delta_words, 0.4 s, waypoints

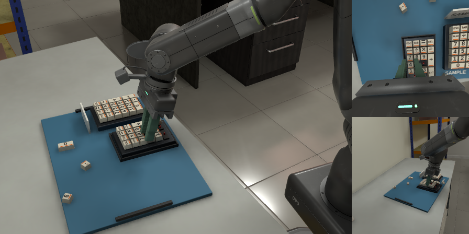R -70 625 770, -24 97 -10, -38 0 92, 20. Base. Camera 685, 0 60 80, 100 1 0

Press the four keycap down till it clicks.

R up 4 cw 1 close 14 B500500500
